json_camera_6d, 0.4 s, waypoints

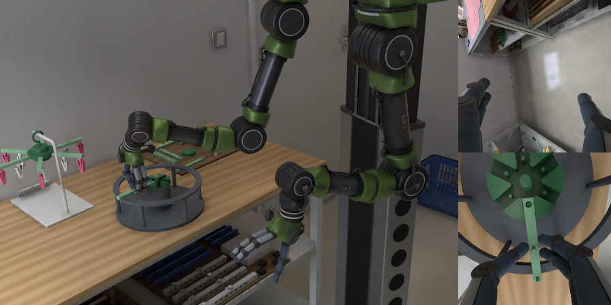R -301 113 1834, 6 92 38, 68 24 -69, 14, tips 0 -17 146, 12 14 147, -12 14 147. L 70 280 1398, -60 80 2, 67 49 56, 126, tips 0 75 145, 12 -74 147, -12 -74 147. Base. Camera 955, -5 -91 -41
{"right": {"position": [-0.301, 0.113, 1.834], "rotation": [0.728, -0.303, 0.615, 0.683, 0.239, -0.690], "gripper": 0.014, "thumb": [0.000, -0.017, 0.146], "index": [0.012, 0.014, 0.147], "middle": [-0.012, 0.014, 0.147]}, "left": {"position": [0.070, 0.280, 1.398], "rotation": [-0.442, -0.345, 0.828, 0.669, 0.488, 0.560], "gripper": 0.126, "thumb": [0.000, 0.075, 0.145], "index": [0.012, -0.074, 0.147], "middle": [-0.012, -0.074, 0.147]}, "base": [0.000, 0.000, 0.000]}

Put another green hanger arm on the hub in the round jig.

{"right": {"position": [-0.301, 0.082, 1.832], "rotation": [0.751, -0.295, 0.590, 0.657, 0.249, -0.712], "gripper": 0.019, "thumb": [0.000, -0.019, 0.146], "index": [0.012, 0.017, 0.147], "middle": [-0.012, 0.018, 0.147]}, "left": {"position": [0.070, 0.280, 1.398], "rotation": [-0.442, -0.345, 0.828, 0.669, 0.488, 0.560], "gripper": 0.126, "thumb": [0.000, 0.075, 0.145], "index": [0.012, -0.074, 0.147], "middle": [-0.012, -0.074, 0.147]}, "base": [0.000, 0.000, 0.000]}
